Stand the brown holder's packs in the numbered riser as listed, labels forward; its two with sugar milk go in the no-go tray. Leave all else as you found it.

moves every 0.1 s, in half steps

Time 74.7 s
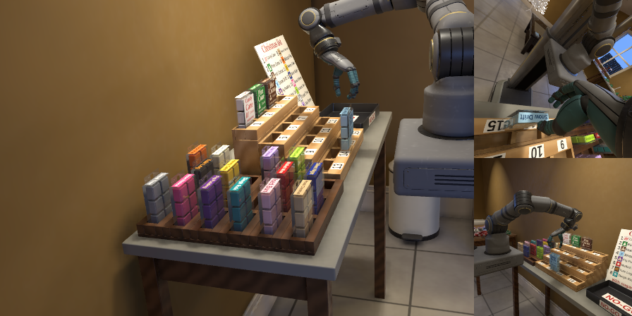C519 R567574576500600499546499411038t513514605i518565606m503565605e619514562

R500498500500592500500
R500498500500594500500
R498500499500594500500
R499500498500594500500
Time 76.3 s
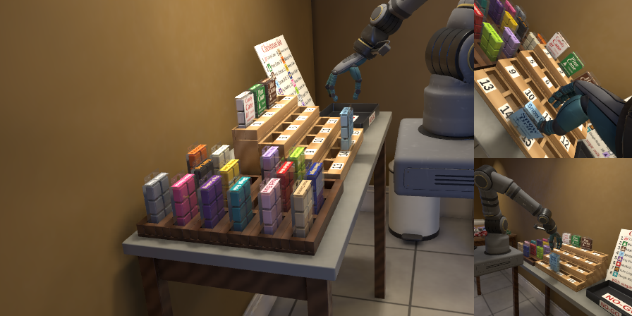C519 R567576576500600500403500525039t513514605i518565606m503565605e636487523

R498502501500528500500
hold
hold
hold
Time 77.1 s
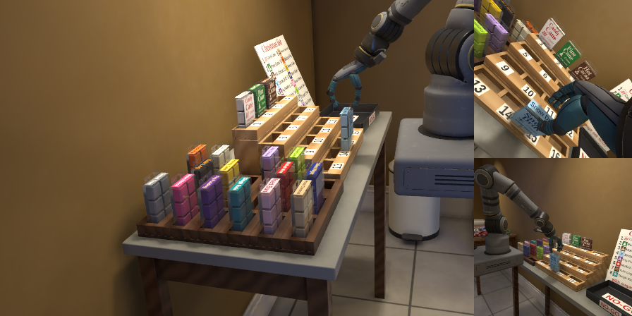C519 R567582576500600500407500537039t513514605i518565606m503565605e634487525

R498552501
R500542500
R500526500
hold
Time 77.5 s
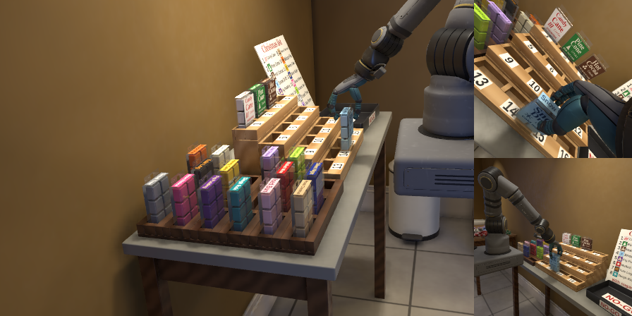C519 R567590576500600500407500537039t513514605i518565606m503565605e635490532

R498502499500498500500
hold
hold
Rt500504500i500497500m500497500
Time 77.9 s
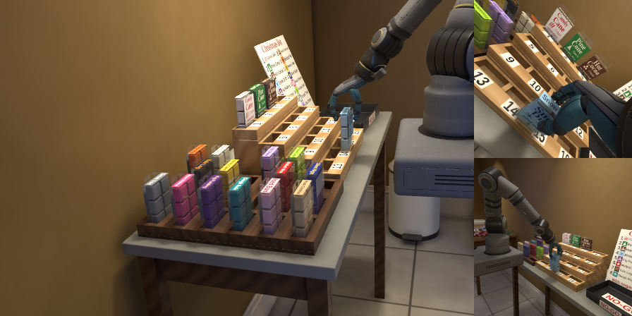C519 R567590576500600500407500536038t513514605i518565606m503565605e635490532

Rt500509500i500491500m500492500
Rt500513500i500487500m500488500
Rt500512500i500488500m500488500
Rt500503499i499497499m500499499
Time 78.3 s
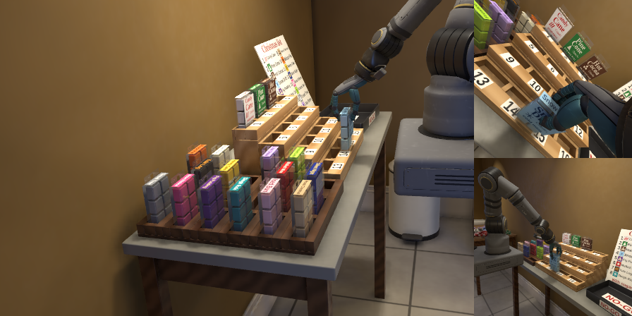C519 R567590576500600500407500536021t513521605i518555606m503555606e635490532

Rt501508498i499496498m501500499
Rt501514495i499493497m501499498
hold
R499496502t501514496i500490497m500495498
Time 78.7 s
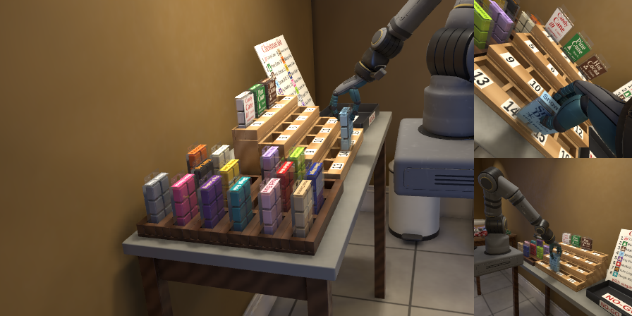C519 R567590576500600500407500536020t513523604i518556605m504557605e635490532

R498480506t501513497
R496462514m500495499
R488446536502500501500
R482438559504502501500
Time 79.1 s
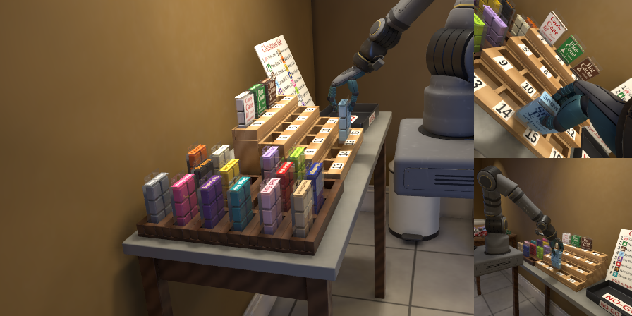C519 R566583580500600501407500536020t513523604i518555605m504556605e634488529

R479430579505502503500
R474426588505500503500
R473424592507500506500
R467426595507500506500
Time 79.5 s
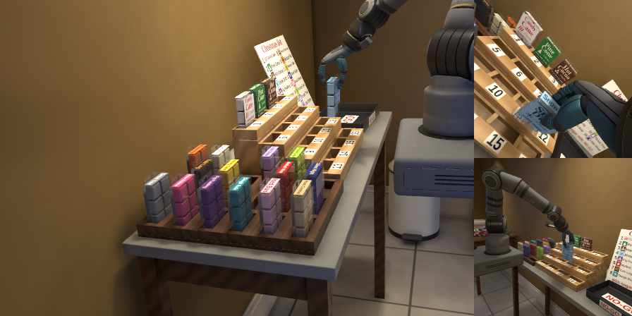C519 R561570596497600504407496536020t513523604i518555605m504556605e631488532

R456432594507500504500
R444440593507500504500
R429452587509502505500
R418464584509502505500
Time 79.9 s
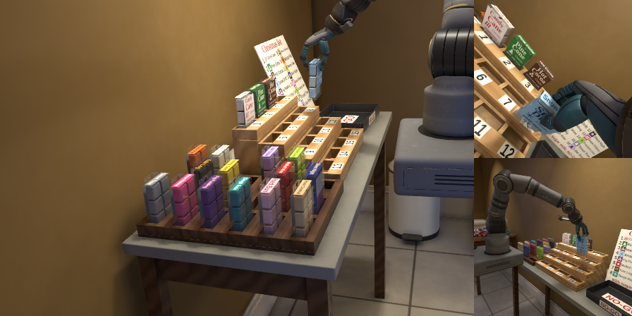C519 R551560612494600508407492536020t513523604i518555605m504556605e624491541

R407478577509502505500
R400488571509500506500
R404496559
R416500550505500503500
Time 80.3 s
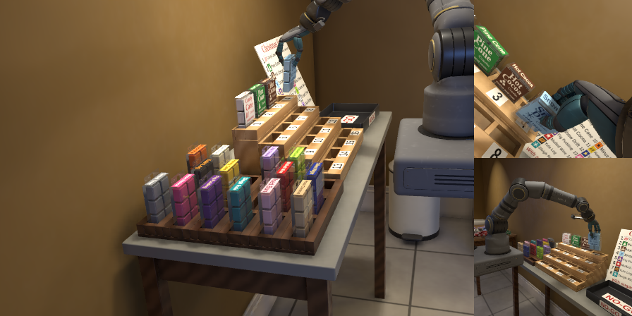C519 R534557625492599512407488536020t513523604i518555605m504556605e613499552

R439506535
R463512521
R483512510
hold
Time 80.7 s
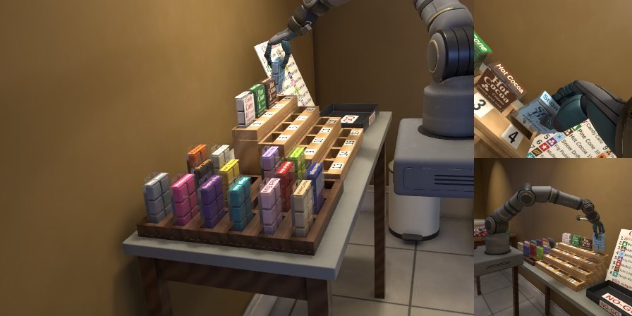C519 R527559629491599513407487536020t513523604i518555605m504556605e605504556

Rt502513496
hold
hold
R500508500504504499500
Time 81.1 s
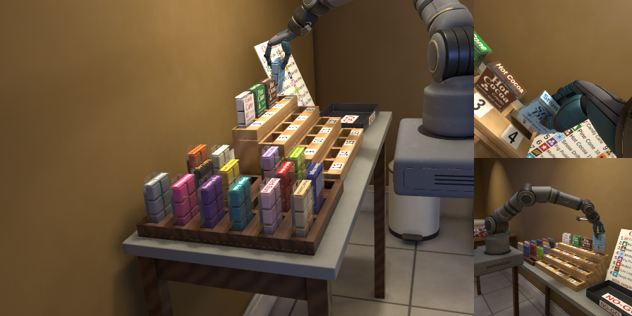C519 R527560629491599513408487536020t513523604i518555605m504556605e605504556

R502518501506506500500
R500520500504506499500
R501514498
R503508497
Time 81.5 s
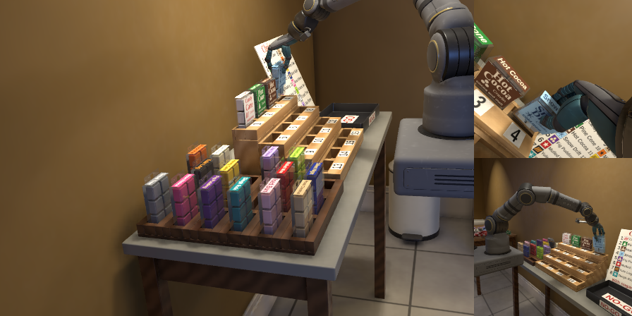C519 R527563629492598516409486538020t513523604i518555605m504556605e605503556

R506506493
R504506493
R497508495
R491512504493500496500
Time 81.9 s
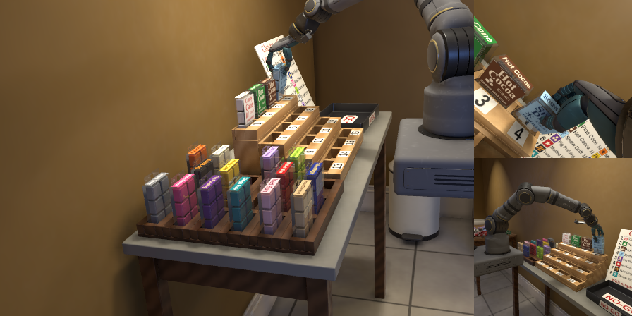C519 R528564628492598516409487538020t513523604i518555605m504556605e606503555

R489518511488500491500
R489524518482500489500
R490526516484500490500
R493524512488500491500
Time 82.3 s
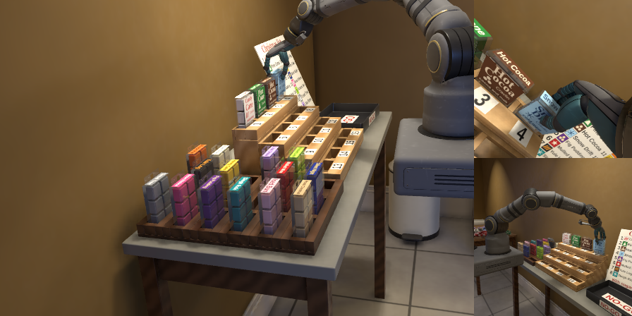C519 R526569630498600506408496539020t513523604i518555605m504556605e600509559

R494518507491500494500
hold
hold
R500500500
hold
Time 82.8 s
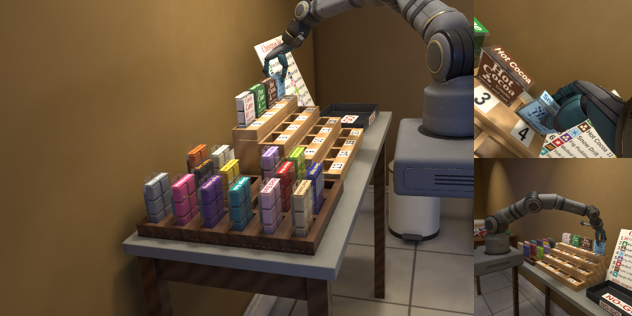C519 R526570631500600503408499539020t513523604i518555605m504556605e598512560

hold
Rt501507498i500496499m500498499
R498498501t499500500i500499500m500499500
Rt500499500i500501500m500501500
Rt500499500i500502500m500502500
R500496500t500499500i500503500m500503500
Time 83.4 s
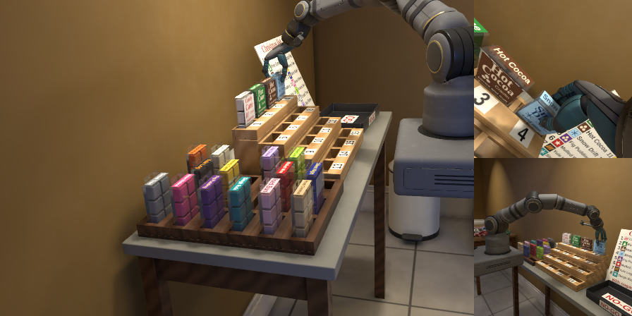C519 R525570631500600503408499539024t513521604i518557605m504558605e597513560

R500492500t500498500i500503500m500503500
R500474500t500495500i500505500m500504500
R500456500t500496500
R499438496
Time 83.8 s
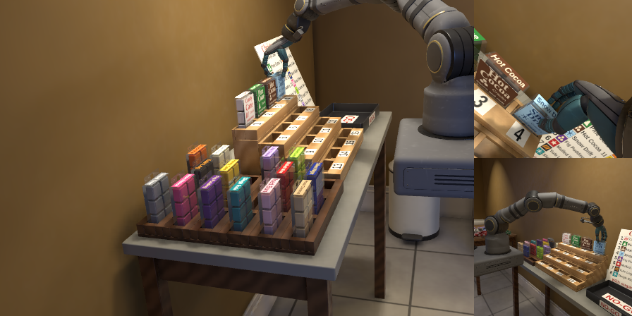C519 R526565631500600503408499539032t513517604i518562605m504562605e597511560

R497434489i499501500m500501500
R488442466500498500500
R480458437
R473468408
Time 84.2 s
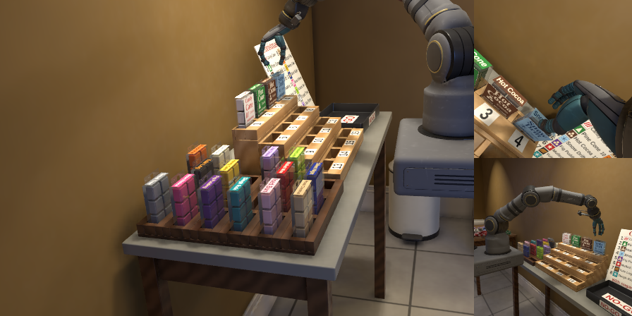C519 R523555624500600503408499538033t513516604i518563605m504562605e598505556

R467472390
R465474381498500499500
R463476381
R464484379e505450435
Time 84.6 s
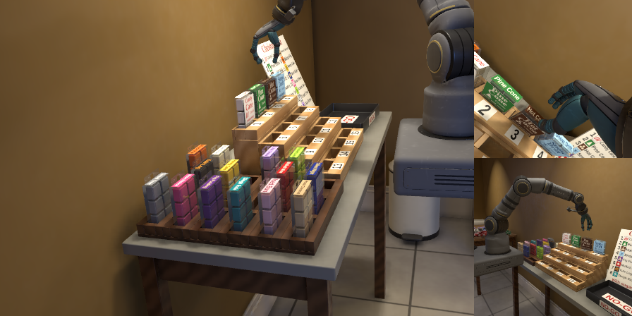C519 R517551602500600503408499539033t513516604i517563605m504562605e600492544

R462490378
R460498378
R460502380
R458508379
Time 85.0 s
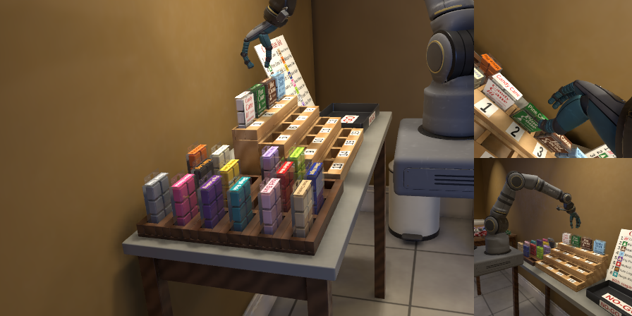C519 R510551580500600503408499539033t513516604i517563605m504562605e599485532

R460512380
R460516380498500499500
R459518381
R459520381
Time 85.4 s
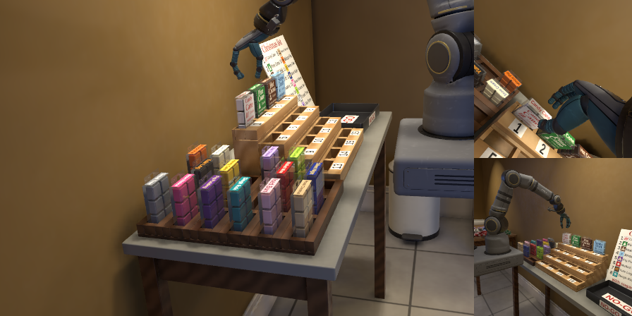C519 R503554558501600502408500539033t513516604i517563605m504562605e597482522

R459522381
R459524383
R457526383498498501500
R457528383
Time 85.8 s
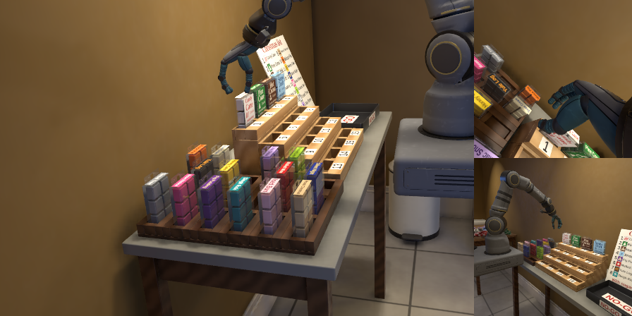C519 R495558536500600502408500538033t513516604i517563605m504562605e593482517

R459530383
R459530383
R459530383
R459530383e445522489
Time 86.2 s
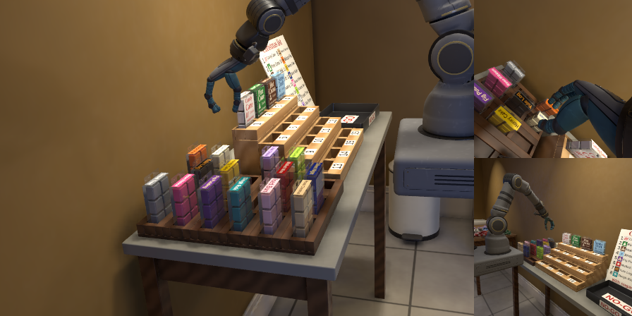C519 R488564515500600502407500538033t513516604i517563605m504562605e585484514

R459530383
R458530385
R458532385
R458532385498500499500
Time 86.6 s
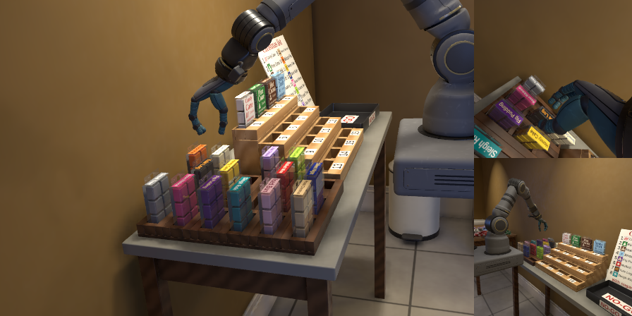C519 R481570493501600501407500538033t513516604i517563605m504562605e574489510

R459532383
R458532385
R460532386
R460532386
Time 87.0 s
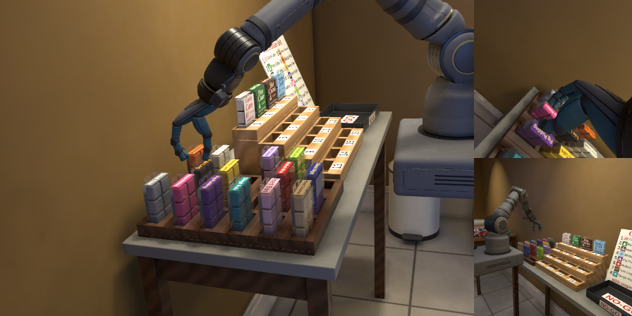C519 R473575472501600501408501538033t513516604i517563605m504562605e563498502

R460530386
R461530390
R463528397
R472522418
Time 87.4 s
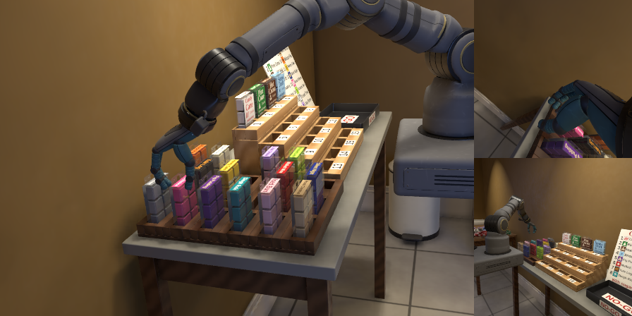C519 R466581452502600501408501538033t513516604i517563605m504562605e554512489

R481514441499498502500
R489506470
R495502488
hold
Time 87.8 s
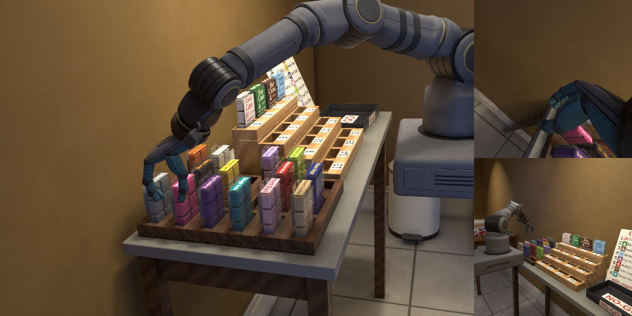C519 R464583446501600501407500537033t513516604i517563605m504562605e552520483

hold
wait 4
R499496502
hold
hold
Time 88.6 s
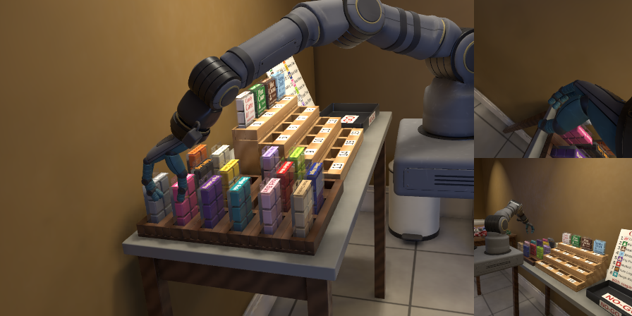C519 R464582446501600501407500537033t513516604i517563605m504562605e552520483

R501500502
hold
B500499500
B500492500
B500479500
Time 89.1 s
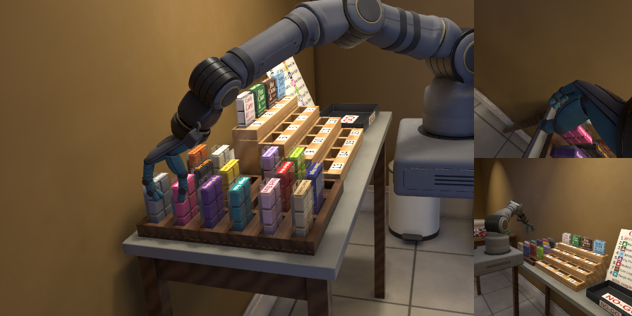C519 R464583447501600501407500537033t513516604i517563605m504562605e553520484

R502496507498500501500 B501464501
B501452501
B501444501
B501442501
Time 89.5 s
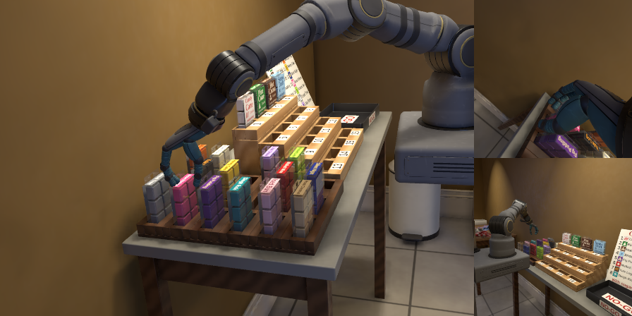C519 R471582465500600500407500537033t513516604i517563605m504562605e559519503

B501444501
B500452500
B500463500
B500477500
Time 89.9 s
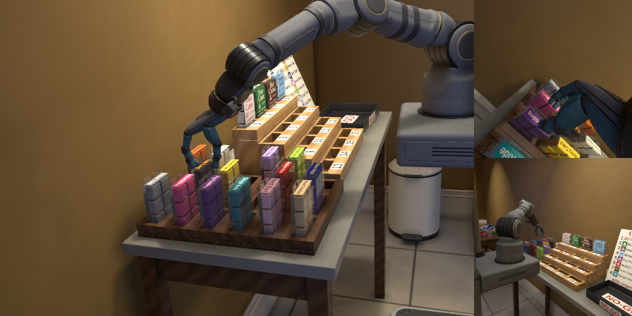C519 R478582485500600500407500537033t513516604i517563605m504562605e566519522

hold
hold
hold
hold
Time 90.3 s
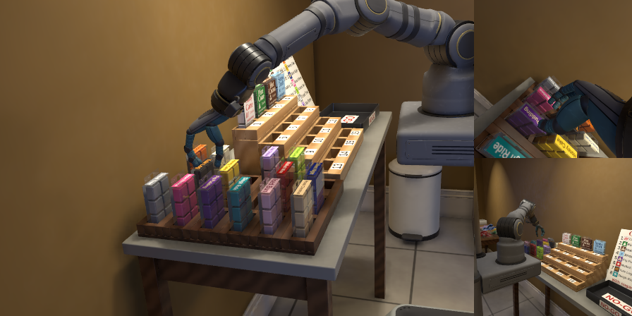C519 R478583486500600500407500537033t513516604i517563605m504562605e566519524

hold
R502516501
R502536499
R502554499
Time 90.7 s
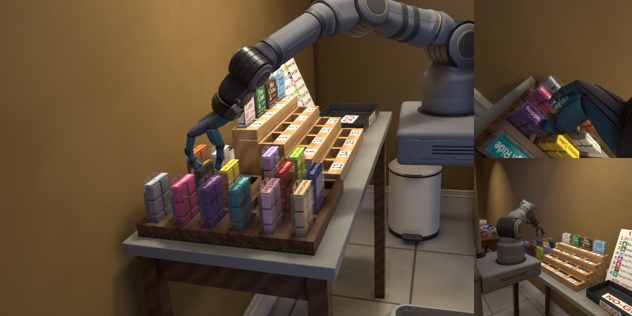C519 R478585486500600500407500537033t513516604i517563605m504562605e566520524

R501560502
R499554502
R499546502
R499526502
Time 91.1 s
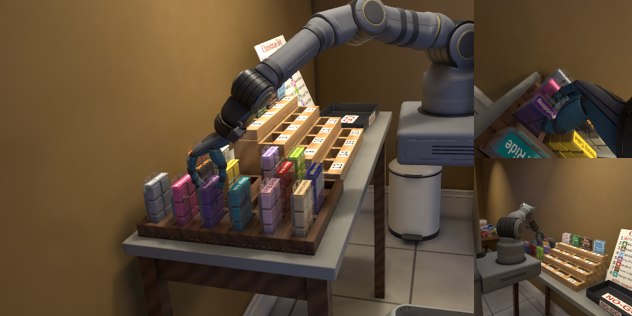C519 R478595486500600500407500537033t513516604i517563605m504562605e565525523

hold
hold
hold
Rt500503500i500497500m500497500
Rt500509500i500491500m500491500
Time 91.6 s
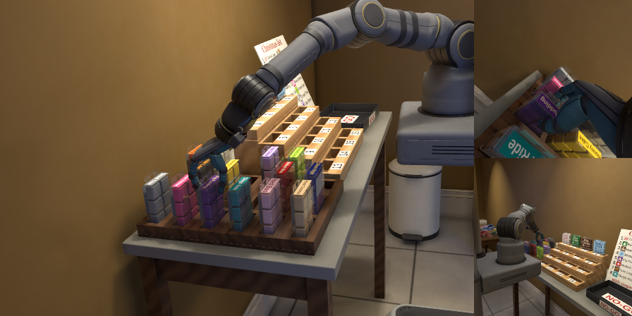C519 R478597486500600500407500537031t513517604i517561605m504561605e565525523

Rt500508500m500493500
Rt500505499i500497499m500498499
Rt501509497i500495498m500498498
Rt501514496i500493497m500497498
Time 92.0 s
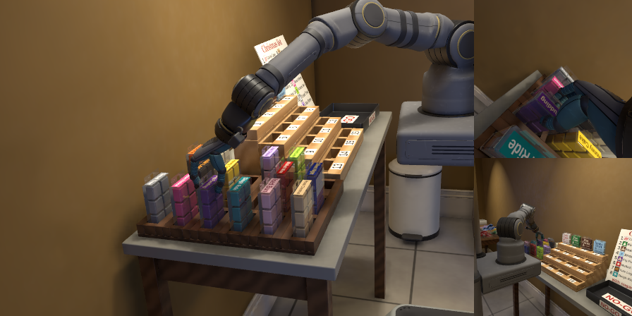C519 R478597486500600500407500537021t513523604i518556605m504557605e565525523

R501494502t501512497m500496499
R501474502m500496499
R501450502500496500500i500493498
R499424502500482500500t501511497i500492498m500496499
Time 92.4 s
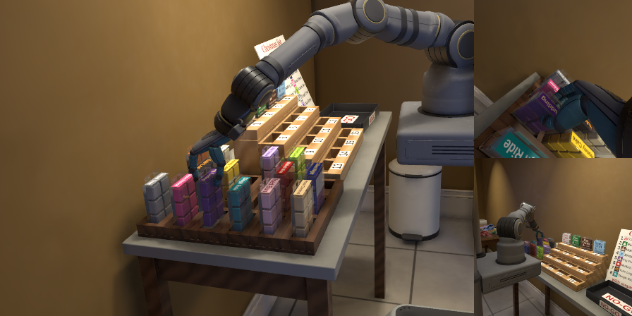C519 R479592486500600500406500535019t513524604i518556605m503556605e565523523

R501406502498468499500
R501392502498458499500
R501388502498452499500
R501388502499448498500
